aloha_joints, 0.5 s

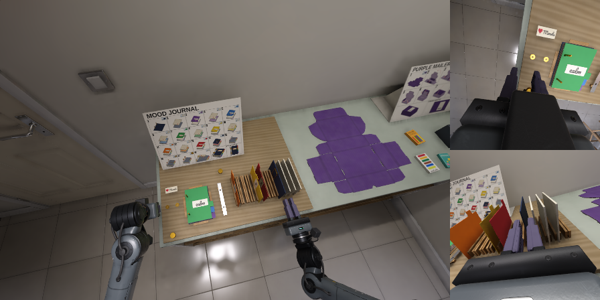R joints 1 43 -78 81 69 11 -124, 395 -264 904, 98 21 0, 21 -97 -8, 13. L joints -21 6 -3 125 20 -90 -2, 355 278 946, 25 5 -97, 21 -98 0, 30. Torso joints 574. Base. Head 0 62. Camera 224 0 1689, 47 0 -88, 0 -100 0
[-0.366, 0.103, -0.060, 2.186, 0.344, -1.566, -0.032, 0.32, 0.016, 0.758, -1.354, 1.419, 1.212, 0.191, -2.166, 0.14, 0.574, 0.000, 0.000, 0.000, -0.002, 1.084]

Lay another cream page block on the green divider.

[-0.367, 0.104, -0.062, 2.186, 0.344, -1.566, -0.030, 0.32, 0.084, 0.758, -1.333, 1.374, 1.145, 0.171, -2.202, 0.14, 0.574, 0.000, 0.000, 0.000, -0.001, 1.084]
